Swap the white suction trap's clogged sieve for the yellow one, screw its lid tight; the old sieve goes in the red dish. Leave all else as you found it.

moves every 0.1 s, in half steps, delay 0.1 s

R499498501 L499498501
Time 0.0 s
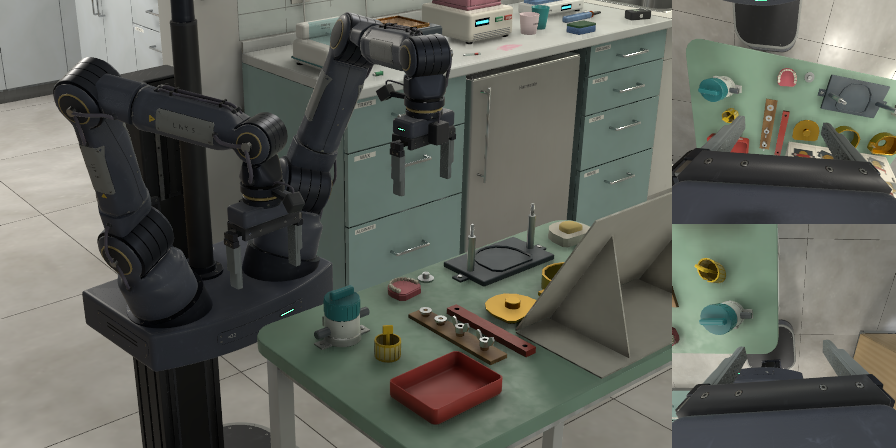C523 R471679619500600500426500432110e399609650 L538659668500600500573500568110e510610741

B503502506
B511507520
B518511533
B520513536
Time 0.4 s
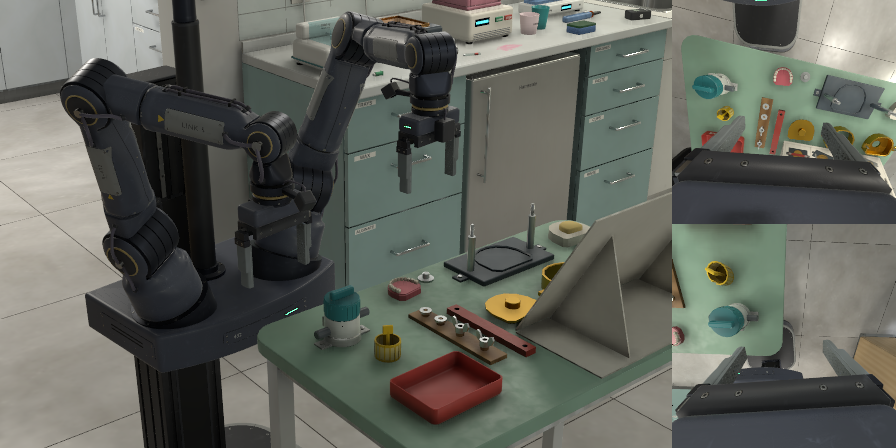C523 R477678620500600500429500429110e403609648 L543659671500600500571500571110e512610742

B514509525
hold
hold
hold
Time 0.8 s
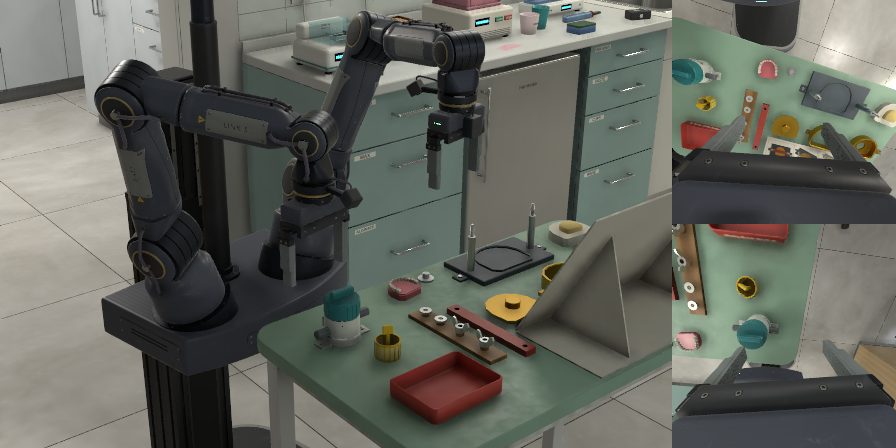C523 R489678622500600500433500425110e415609645 L551659677500600500566500575110e517610746

hold
hold
hold
hold
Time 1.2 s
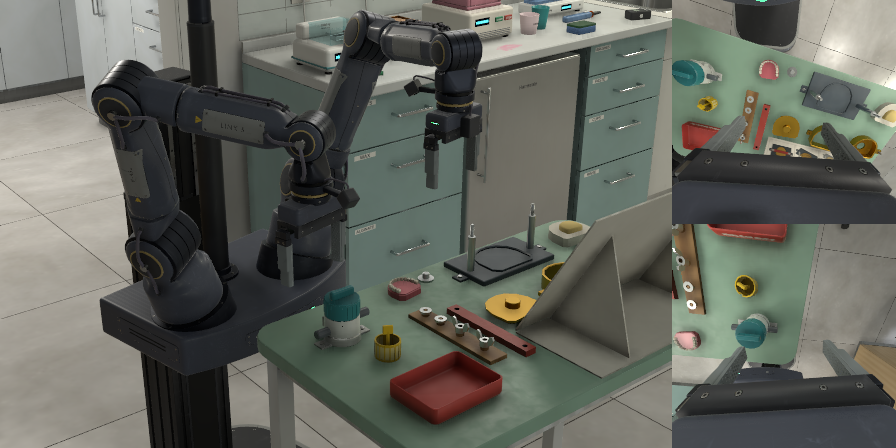C523 R490679622500600500433500425110e416609645 L552659676500600500566500575110e517610746

R484498485500482500460 L490504493500518500472
R468500466500458500460 L479510484500540500500
R447500445500432500460 L465518474500566500500
R432498429499412499500 L456524466500588500500
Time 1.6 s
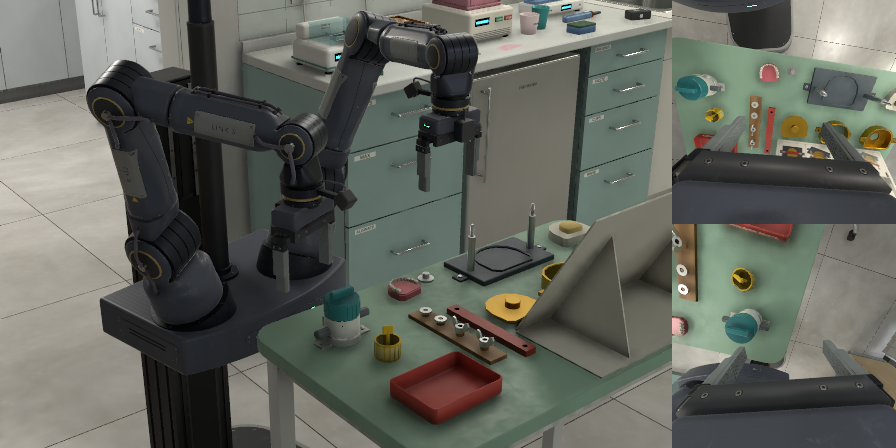C523 R483679615500600500458500409102e412610645 L548662673500600500585500553094e518610745

R426498420499406499460 L453524463500596500500
R426498420499404501460 L453524463500594500500
R431498424499406501460 L453526463499596499500
R434498430499412499460 L450526463499598499500
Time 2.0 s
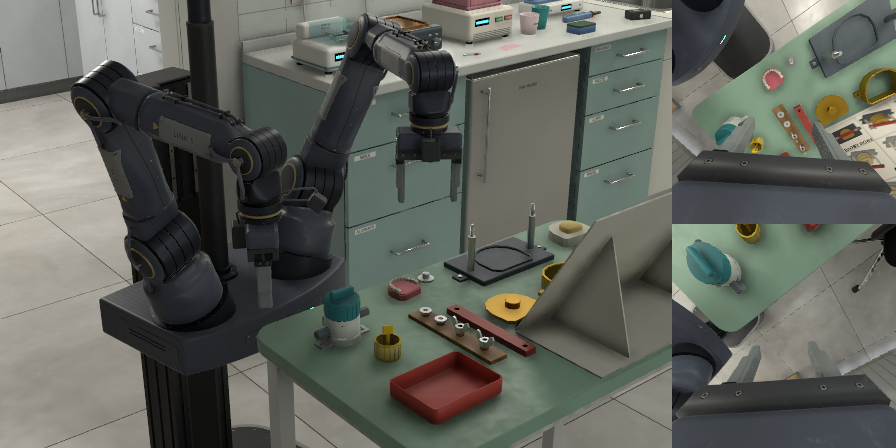C523 R469678600500600500519500402060e407610646 L539667666500600501600500493082e519611742

R449500446499432499470 L450526463500598500500
R467500465499456501500 L451526462500598500500
R485498484499478501500 L453526463500598500500
L453526463500600500500
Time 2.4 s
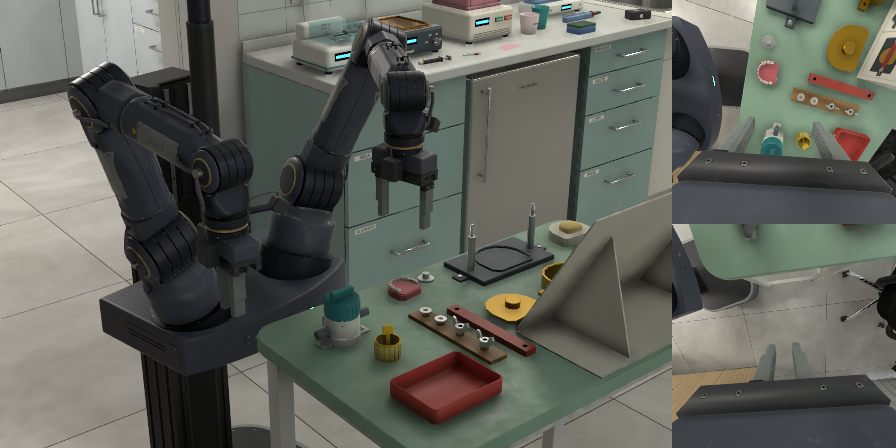C523 R459679589500600500560500420023e406610646 L527673656501600500561500421082e521613734

L451526462499600501500
L453526463499596501500
L450526463500600500500
L451526462500602500500
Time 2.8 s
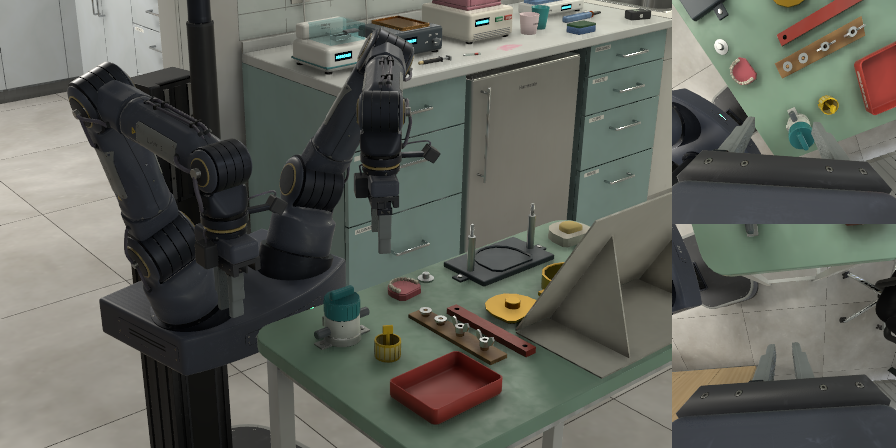C523 R459678589500600500560500420023e406610646 L516679648500600500490500401082e524617725

L451526462500600500500
L454528464500596500500
L456530466499594501500
L460528470499586501500
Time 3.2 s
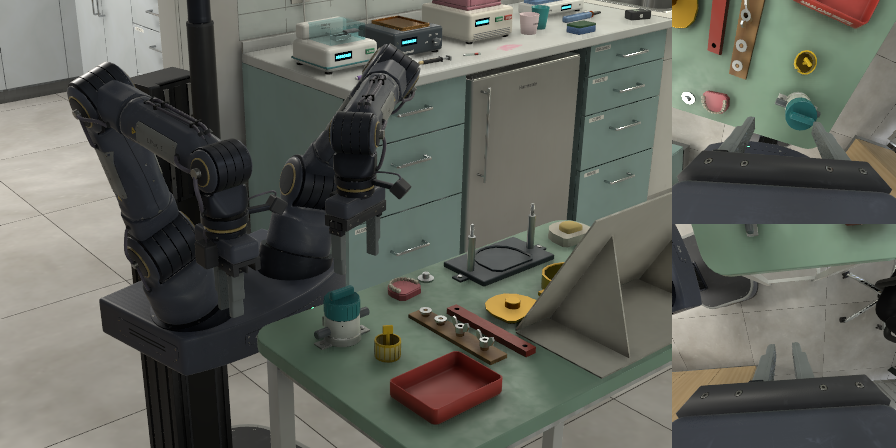C523 R459679589500600500560500420023e406610646 L506686639500600501426501433082e526623714

L471520479497564500500
L479514487499542499500
L490506496500520500500
L496502499500508500500
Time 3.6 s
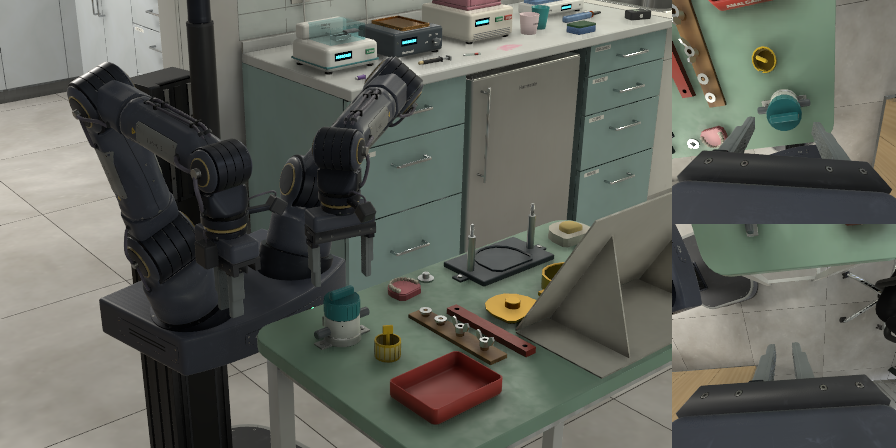C523 R459679589500600500560500420023e406610646 L501689635501600500407501462082e526626709

hold
hold
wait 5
R500498506 L500498506
hold
